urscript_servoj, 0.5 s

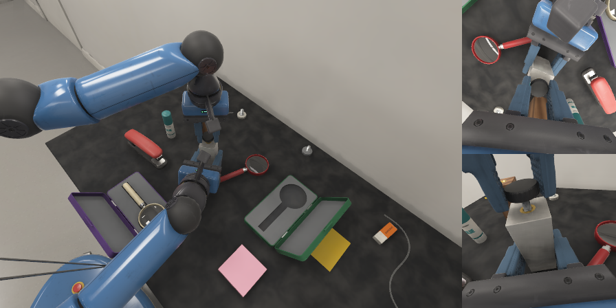R joints 1 0 96 47 -38 129, 622 -121 37, 83 44 -34, 47 -88 0, 44. L joints -32 55 50 0 -104 75, 617 -123 124, 0 0 -100, -67 74 0, 28. Torso joints 669. Base. Camera 333 -415 619, 46 35 -82, 64 -77 3
servoj([0.0094, -0.0015, 1.6675, 0.8169, -0.6607, 2.2587]) # right
rq_move(136) # right
servoj([-0.5621, 0.9567, 0.8668, 0.0025, -1.8222, 1.3014]) # left
rq_move(178) # left
set_torso([0.669])
set_base([0.000, 0.000, 0.0000])

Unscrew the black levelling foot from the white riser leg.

servoj([0.0100, -0.0031, 1.6633, 0.8229, -0.6564, 2.2538]) # right
rq_move(162) # right
servoj([-0.5609, 0.9531, 0.8825, 0.0021, -1.8319, 2.4280]) # left
rq_move(254) # left
set_base([0.000, 0.000, -0.0002])
